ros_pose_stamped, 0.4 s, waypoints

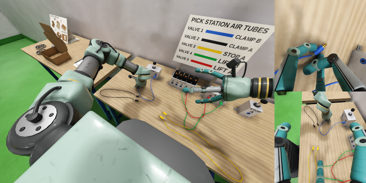R 435 -30 318, 9 81 -58, 83 -38 -40, 142, tips 0 -82 147, 71 41 147, -71 41 147. L 559 323 17, 31 34 -89, 59 66 46, 27, tips 0 -29 102, 17 -8 146, -16 -8 146. Base. Head 33 52. Camera 89 40 615, 52 33 -79, 54 -84 0
right_pose: {position: {x: 0.4354, y: -0.0302, z: 0.3178}, orientation: {x: -0.792, y: -0.405, z: -0.253, w: 0.379}}
right_gripper: {position: 0.1421}
right_thumb: {thumb_x: 0.0000, thumb_y: -0.0818, thumb_z: 0.1467}
right_index: {index_x: 0.0707, index_y: 0.0408, index_z: 0.1467}
right_middle: {middle_x: -0.0707, middle_y: 0.0408, middle_z: 0.1467}
left_pose: {position: {x: 0.5592, y: 0.3234, z: 0.0172}, orientation: {x: 0.348, y: 0.907, z: 0.221, w: 0.084}}
left_gripper: {position: 0.0274}
left_thumb: {thumb_x: 0.0000, thumb_y: -0.0287, thumb_z: 0.1023}
left_index: {index_x: 0.0166, index_y: -0.0078, index_z: 0.1456}
left_middle: {middle_x: -0.0163, middle_y: -0.0079, middle_z: 0.1456}
base: {forward: 0.0000, left: 0.0000, turn_left: 0.000}
head: {pan: 0.569, tilt: 0.905}

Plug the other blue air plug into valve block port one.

right_pose: {position: {x: 0.4359, y: -0.0303, z: 0.3175}, orientation: {x: -0.792, y: -0.405, z: -0.253, w: 0.379}}
left_pose: {position: {x: 0.5592, y: 0.3242, z: 0.0126}, orientation: {x: 0.352, y: 0.907, z: 0.216, w: 0.086}}
left_gripper: {position: 0.0331}
left_thumb: {thumb_x: 0.0000, thumb_y: -0.0286, thumb_z: 0.1023}
left_index: {index_x: 0.0166, index_y: -0.0161, index_z: 0.1488}
left_middle: {middle_x: -0.0179, middle_y: -0.0153, middle_z: 0.1486}
base: {forward: 0.0000, left: 0.0006, turn_left: 0.000}
